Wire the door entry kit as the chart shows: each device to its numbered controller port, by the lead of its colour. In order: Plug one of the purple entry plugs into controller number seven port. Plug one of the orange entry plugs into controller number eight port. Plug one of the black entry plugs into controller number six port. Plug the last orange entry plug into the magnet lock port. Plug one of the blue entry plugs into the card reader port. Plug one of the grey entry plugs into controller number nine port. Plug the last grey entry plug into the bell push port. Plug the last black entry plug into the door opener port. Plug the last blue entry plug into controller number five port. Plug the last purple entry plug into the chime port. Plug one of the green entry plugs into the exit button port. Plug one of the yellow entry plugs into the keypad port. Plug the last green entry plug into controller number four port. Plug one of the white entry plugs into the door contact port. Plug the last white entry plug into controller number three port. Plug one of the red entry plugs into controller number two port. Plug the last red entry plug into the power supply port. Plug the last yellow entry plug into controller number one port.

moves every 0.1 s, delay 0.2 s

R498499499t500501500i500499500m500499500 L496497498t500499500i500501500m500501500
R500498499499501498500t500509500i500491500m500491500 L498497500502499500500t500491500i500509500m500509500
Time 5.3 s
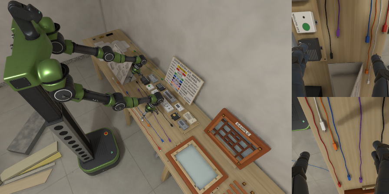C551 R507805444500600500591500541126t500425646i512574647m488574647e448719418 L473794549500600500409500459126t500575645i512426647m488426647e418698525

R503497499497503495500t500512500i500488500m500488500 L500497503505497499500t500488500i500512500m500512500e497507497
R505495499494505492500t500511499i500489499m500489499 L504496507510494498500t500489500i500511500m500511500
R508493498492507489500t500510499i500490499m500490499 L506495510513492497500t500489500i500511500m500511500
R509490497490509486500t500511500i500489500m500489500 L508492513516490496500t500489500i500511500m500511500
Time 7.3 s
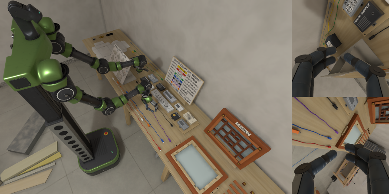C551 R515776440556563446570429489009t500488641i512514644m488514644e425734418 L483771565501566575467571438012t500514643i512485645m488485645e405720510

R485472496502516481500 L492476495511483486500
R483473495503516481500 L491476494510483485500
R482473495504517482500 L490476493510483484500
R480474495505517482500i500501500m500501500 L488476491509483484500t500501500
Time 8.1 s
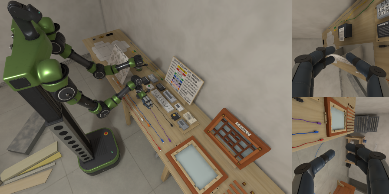C551 R503758437554545429526411463021t500480645i512519647m488519647e414739415 L477755561488550586518586452022t500520646i512481646m488481646e397728504

R475478494509516483500 L484479487505483482500
R475479493509516484500 L483480487504483482500
R474479493510516484500 L483481487504483482500
R474480493510516484500 L482482486503484481500
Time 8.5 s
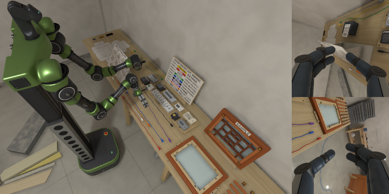C551 R495751434549542424500412452022t500480645i512519647m488519647e409741412 L472748557481548585544582463022t500520646i512481646m488481646e392731501

R474481493511516484500 L482483485503484481500
R473483493512516484500 L481483485502484481500
R473483493513515485500 L482484485501484481500
R473484493513515485500 L482484485500485480500
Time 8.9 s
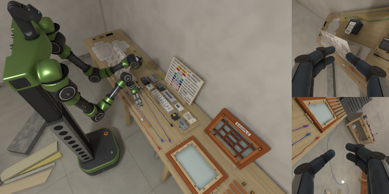C551 R487744432542544421475422443022t500480645i512519647m488519647e404743409 L466742552476551583567570476022t500520646i512481646m488481646e388734499

R474485493514515486500 L482485485500485480500
R474486493514515486500 L482486485500486480500
R475486493515514487500 L483487485499487481500
R476487493515513487500 L485488487499489483500
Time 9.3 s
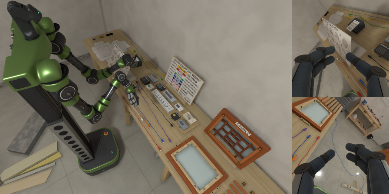C551 R478740430537550422453438438022t500480645i512519647m488519647e400744406 L460738547475557579584552489022t500520646i512481646m488481646e383737497

R477488494515513488500 L487490489499490486500
R480489495513511489500 L489492491499492488500
R482491495512510491500 L491493492499493490500
R486492496510508493500 L493495494499495493500
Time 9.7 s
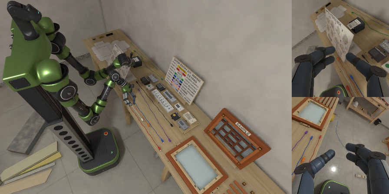C551 R470736428533559426436457437022t500480645i512519647m488519647e397745403 L456734543476562575593536499022t500520646i512481646m488481646e379738495

R488493497509507494500
R491495497506505496500 L498498498500499498500
L499499499
hold
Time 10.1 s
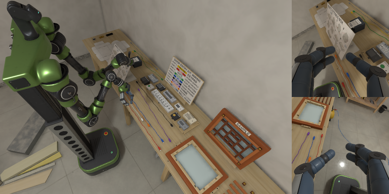C551 R466734427532564430428469438022t500480645i512519647m488519647e395745401 L454733542477564573595530503022t500520646i512481646m488481646e378739495

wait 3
L498499500
R498499499 L497498499
hold
hold
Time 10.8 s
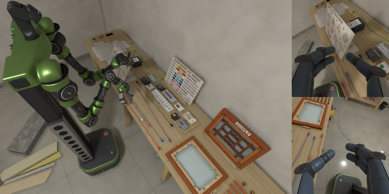C551 R466733427531564430427470439022t500480645i512519647m488519647e395745400 L454733542478564573595530503022t500520646i512481646m488481646e378739495

hold
hold
B503497502
B511489508
B522478516
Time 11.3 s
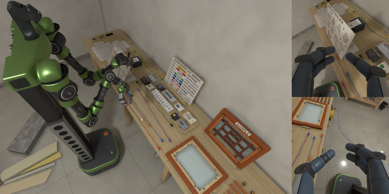C551 R466733427532564430427470439022t500480645i512519647m488519647e395745400 L454733542478564573595530503022t500520646i512481646m488481646e378739495

B532469522
B539464526
B542461527
B540462527
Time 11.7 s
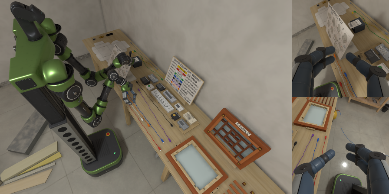C551 R478733428536564432430470435022t500480645i512519647m488519647e414745397 L461733542474564572595529508022t500520646i512481646m488481646e391739491

L497500502 B536466525
B528473520
B518483513
B507493505
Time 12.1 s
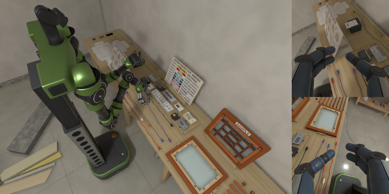C551 R504734431540565435436469430022t500480645i512519647m488519647e437745395 L477733543468564570594530516022t500520646i512481646m488481646e407739487

hold
R495498501
hold
hold
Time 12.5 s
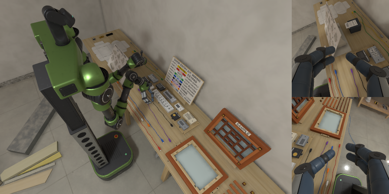C551 R506733432541564436437470429022t500480645i512519647m488519647e439745395 L478733544467564569594530517022t500520646i512481646m488481646e409739486

hold
hold
hold
hold
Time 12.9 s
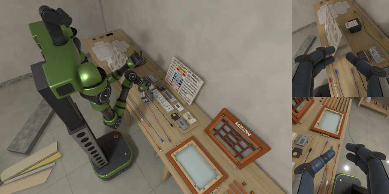C551 R506733432541564436437469429022t500480645i512519647m488519647e440745396 L478733544467564569594530517022t500520646i512481646m488481646e409739486

hold
hold
hold
hold
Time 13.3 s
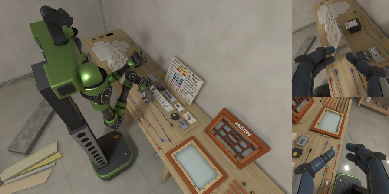C551 R506733432541564436437470429022t500480645i512519647m488519647e440745395 L478733544467564569594530517022t500520646i512481646m488481646e409739486

hold
R499502499 L499502499
R498506499e500507500 L498506499e500506500
R498511499e501513501 L498511499e501513500
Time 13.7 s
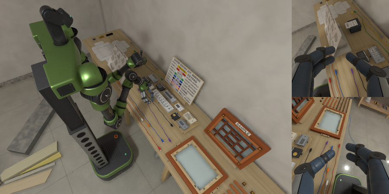C551 R506733432541564436437470429022t500480645i512519647m488519647e440745395 L478733544467564569594530517022t500520646i512481646m488481646e409739486

R498517499e501519502 L498517499e502519501
R499522500e501523501 L499522500e501523500
R500528500e500525499 L500528500e499526500
R500532500e499527497 L499531500e498527500
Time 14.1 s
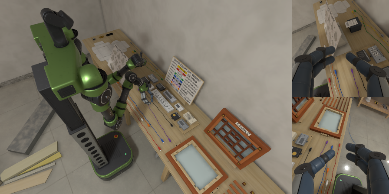C551 R506738432541564436437470429022t500480645i512519647m488519647e440750395 L478738544467564569594530517022t500520646i512481646m488481646e409745486

R499531499e499527497 L499531499e498527500
R498529499e499527499 L499528499e499527500
R498527499e500527500 L499527499e500527500
R499527499e500527501 L499527499e501527500
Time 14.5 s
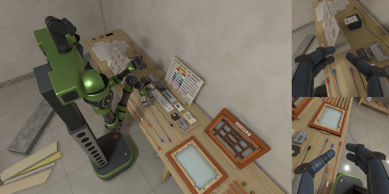C551 R506748432541564436437470429022t500480645i512519647m488519647e439759394 L478748544467564569594530517022t500520646i512481646m488481646e408754486

R499525500e501527502 L499525499e501527500
R499526500e501527501 L499526500e501527500
R499527500e500527501 L499526500e501527500
R499526499e500527501 L499526500e501527500
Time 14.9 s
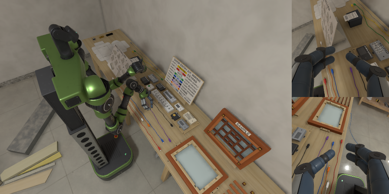C551 R506757432541564436437470429022t500480645i512519647m488519647e439769394 L478757544467564569594530517022t500520646i512481646m488481646e408763486

R499527499e500527500 L499527499e500527500
R499525499e501527501 L499526499e501526500
R499527499e500527500 L499527499e500527500
R499525499e501527501 L499525499e501527500
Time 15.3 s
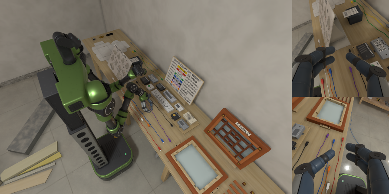C551 R506766432541564436437470429022t500480645i512519647m488519647e439778394 L478766544467564569594530517022t500520646i512481646m488481646e408772486

R499526500e501527501 L499526500e501527500
R499526500e501527501 L499525500e501527500
R499526500e501527501 L499526500e501527500
R499527499e500527500 L499527499e500527500
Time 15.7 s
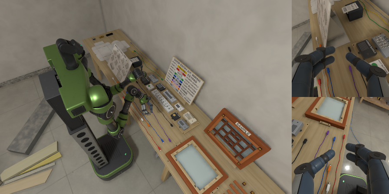C551 R506775432541564436437470429022t500480645i512519647m488519647e439787394 L478775544467564569594530517022t500520646i512481646m488481646e408781486

R499526499e501527501 L499526499e501527500
R499527499e500527501 L499526499e501527500
R499526500e501527501 L499526499e501527500
R499526500e501527501 L499526500e501527500
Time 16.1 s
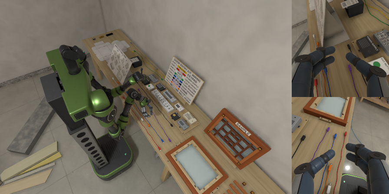C551 R506784432541564436437470429022t500480645i512519647m488519647e439796394 L478784544467564569594530517022t500520646i512481646m488481646e408790486

R499525500e501527502 L499525500e501527501
R499522499e502527504 L499522500e503526501
R499517499e502523504 L499517499e504522501
R500511499e502516503 L499511499e503515501
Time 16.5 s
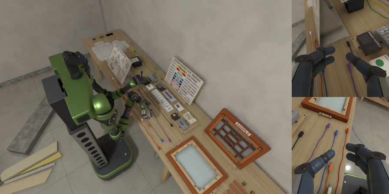C551 R506793432541564436437470429022t500480645i512519647m488519647e439805395 L478793544467564569594530517022t500520646i512481646m488481646e409799486

hold
R499502500
hold
hold
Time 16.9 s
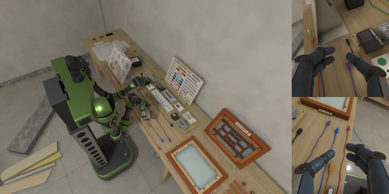C551 R506797432541564436437470429022t500480645i512519647m488519647e440809396 L478797544467564569594530517022t500520646i512481646m488481646e409803486

hold
R499509500 L499509501
R498519502 L499518503
R498529503 L499529505
R497535504 L499535505
